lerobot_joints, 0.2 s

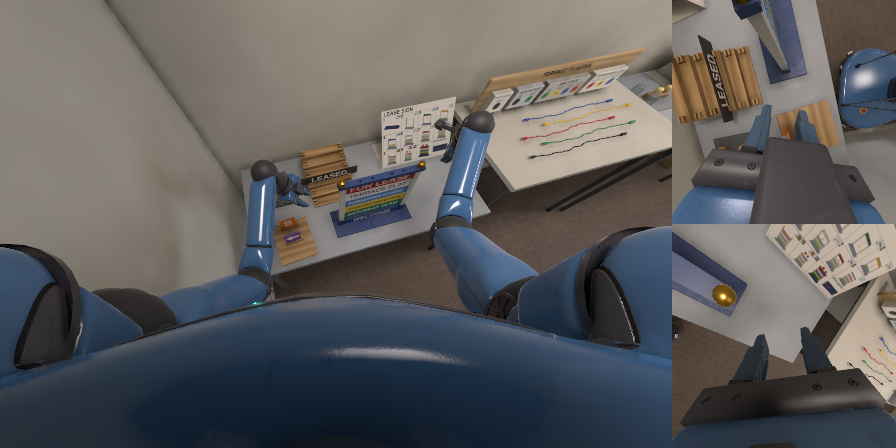R joints 21 34 77 0 -86 99, 677 -439 397, 39 -15 -91, 79 -45 42, 46. L joints -3 13 94 24 -96 -94, 544 102 312, 14 -42 -90, -96 15 -22, 36. Torso joints 835. Base. Camera 92 -1 1039, 43 -1 -90, -3 -100 0
{"right_j1.pos": 20.5, "right_j2.pos": 34.0, "right_j3.pos": 77.1, "right_j4.pos": -0.1, "right_j5.pos": -86.3, "right_j6.pos": 98.6, "right_grip.pos": 49, "left_j1.pos": -2.7, "left_j2.pos": 13.1, "left_j3.pos": 94.1, "left_j4.pos": 24.4, "left_j5.pos": -96.4, "left_j6.pos": -93.9, "left_grip.pos": 38, "t1.pos": 835.2, "forward.pos": 0.0, "left.pos": 0.0, "turn_left.pos": 0.0}

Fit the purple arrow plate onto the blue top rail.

{"right_j1.pos": 20.5, "right_j2.pos": 34.1, "right_j3.pos": 77.0, "right_j4.pos": -0.1, "right_j5.pos": -86.3, "right_j6.pos": 98.6, "right_grip.pos": 49, "left_j1.pos": 3.7, "left_j2.pos": 8.6, "left_j3.pos": 90.5, "left_j4.pos": 29.0, "left_j5.pos": -90.4, "left_j6.pos": -89.6, "left_grip.pos": 38, "t1.pos": 835.2, "forward.pos": 0.0, "left.pos": 0.0, "turn_left.pos": 0.0}
